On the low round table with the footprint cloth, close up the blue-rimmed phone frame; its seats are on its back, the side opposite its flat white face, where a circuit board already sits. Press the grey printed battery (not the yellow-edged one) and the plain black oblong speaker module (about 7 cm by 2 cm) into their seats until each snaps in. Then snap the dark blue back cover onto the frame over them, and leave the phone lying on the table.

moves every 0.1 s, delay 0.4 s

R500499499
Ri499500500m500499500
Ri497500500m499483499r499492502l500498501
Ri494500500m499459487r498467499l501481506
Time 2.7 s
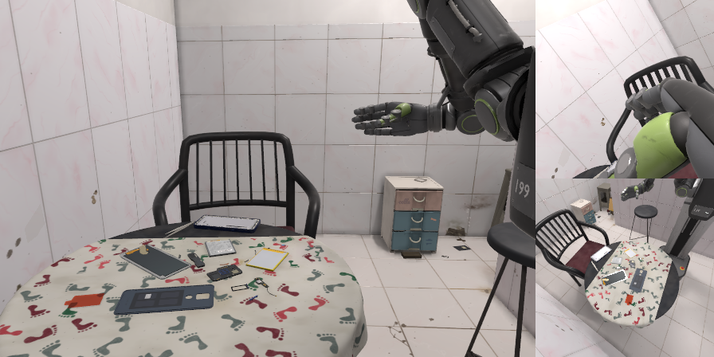C515 R557522472405520475473493596084t516498613i525600610m507602614r489602610l471598591e570460428

Ri494500499m499452466r499446480l502457498
Ri495500499m500467462r500454457l503449477
Rm500486472r501477456l503465464
Rr501497471l501487469
Rm501498494r500501489l500499486
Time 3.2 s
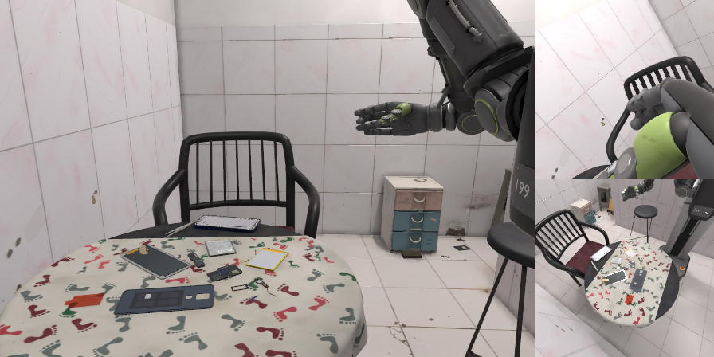C515 R557522472405520475473493596068t516498613i520600609m506564603r487570609l471578597e570460428

Rm501499495r500500496l501500496
R499500499l500500497
R497503499500499499500m500500498
R494509499499499498500
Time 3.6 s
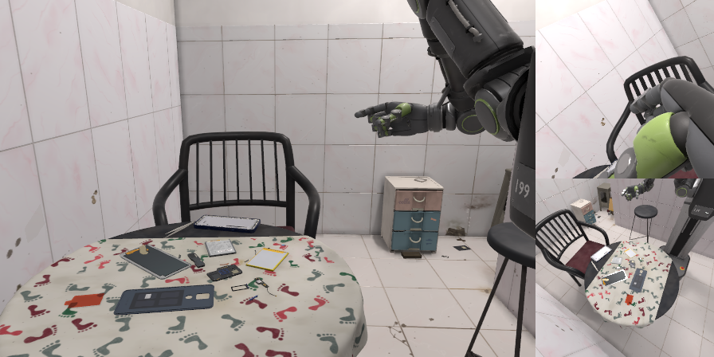C515 R557522472405520475473493596061t516498613i517600609m506550574r488546565l474544561e570460428

R490515498498498497500
R486521496496496496500e501505507
R482527494496495495500e502507509
R479533492495493495500e501509511
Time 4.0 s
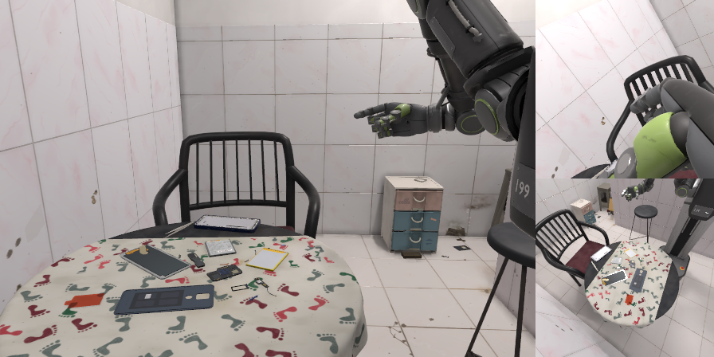C515 R556524472406521474472494596061t516498613i517600609m506550571r488546564l474544558e569461428

R475538489495492494500e500511512
R471541485495491493500e500512513
R467543480496489492500e499513513
R463545475496488493500e499515514
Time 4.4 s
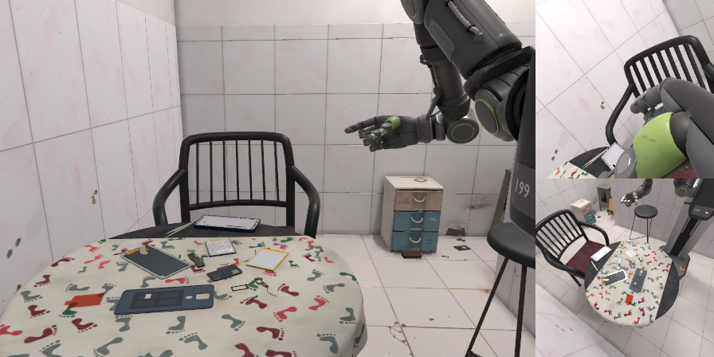C515 R550534470409524467466501594061t516498613i517600609m506550571r488546564l474544558e570463431

R460545469496487493500e500517515
R457542464497486494500e501518515
R454538460498484495500e502519514
R452533456500484497500e502521514
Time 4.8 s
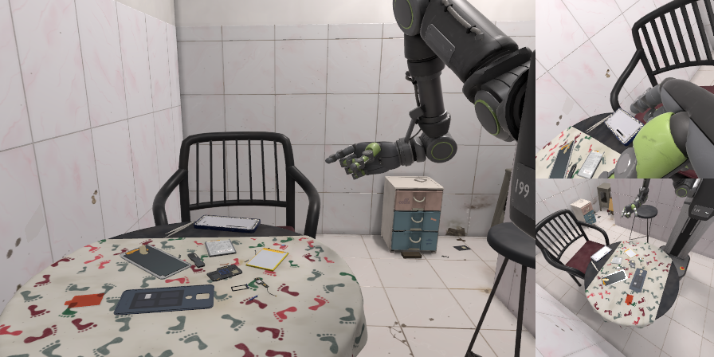C515 R537551462417530452453510588061t516498613i517600609m506550571r488546564l474544558e570469437

R449526453501484499500e503521514
R447518451503484501500e504521514
R446509452505484502500e506523513
R448505453506484502500e506523512
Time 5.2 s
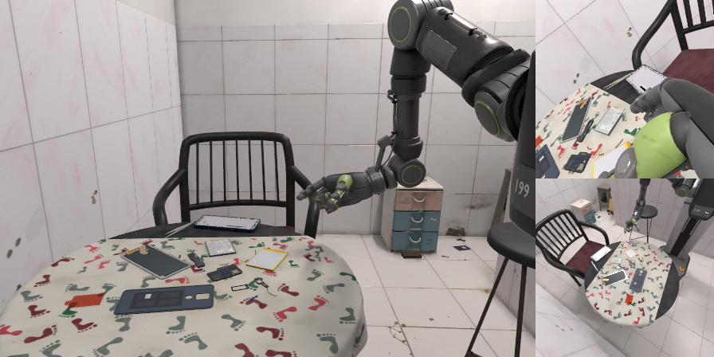C515 R520567447430532436437516576061t516498613i517600609m506550571r488546564l474544558e570477443

R452502456507485500500e506524511
R455499462509486499500e507524510
R458493472512488500500e511524510
R460487485514491501500e512524509
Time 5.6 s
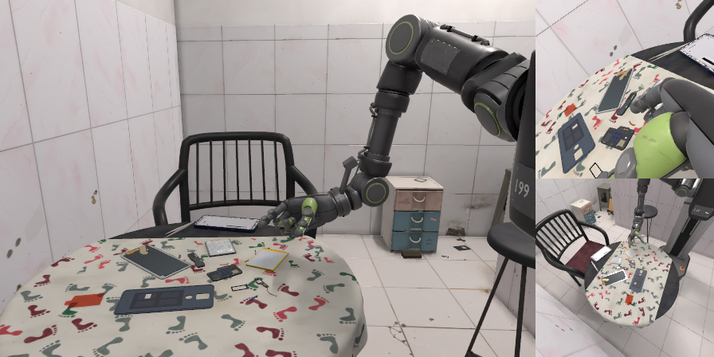C515 R500572428445534424422511561061t516498613i517600609m506550571r488546564l474544558e572486448

R463482496515495501500e514524508
R473485502514497497500e516525507
R488492502513498492500e520525507
R500497504512499489500e523524505
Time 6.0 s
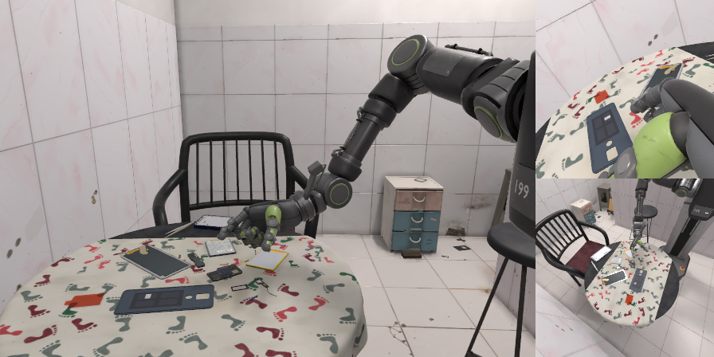C515 R483571416458545421413503548061t516498613i517600609m506550571r488546564l474544558e576496452

R506498508512501489500e523524503
R507497518512505489500e523524502
R509496527513509490500e522523501
R511495535513511490500e521520499
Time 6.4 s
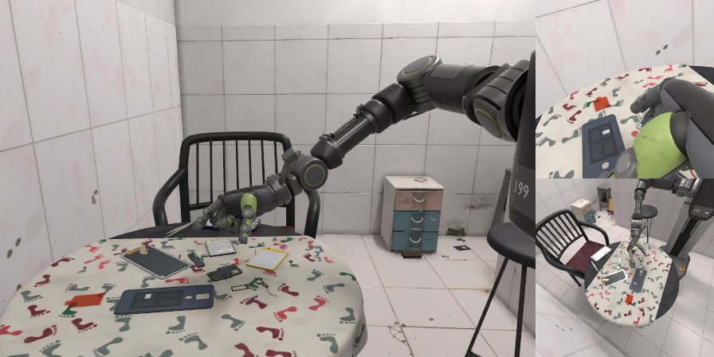C515 R477568417465561429411502545061t516498613i517600609m506550571r488546564l474544558e583505455

R514495541513513491500
R515492543512514492500
R516491543511515492500
R518491541510515492500
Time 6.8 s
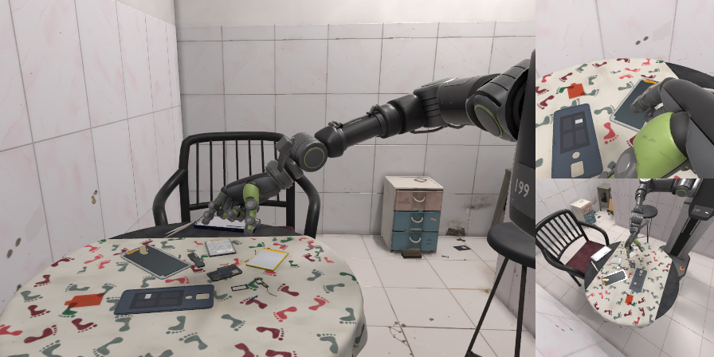C515 R480567427468576444416505555061t516498613i517600609m506550571r488546564l474544558e591514455

R519492539509515493500
R519492535508514494500
R518493530507513495500
R516494523505511496500
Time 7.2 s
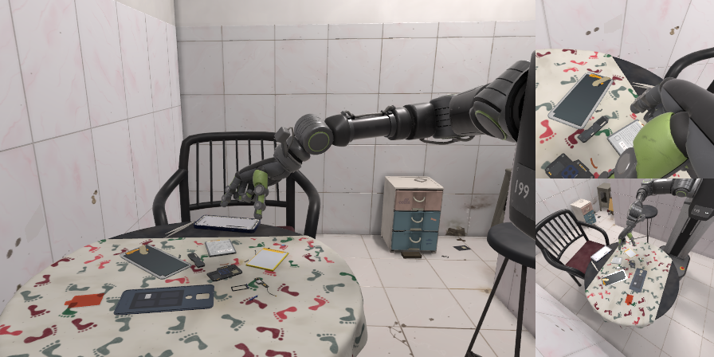C515 R486564445467587462429504571061t516498613i517600609m506550571r488546564l474544558e598520454

R513496517504508497500
R509496511502505498500
R505498506501503499500
hold
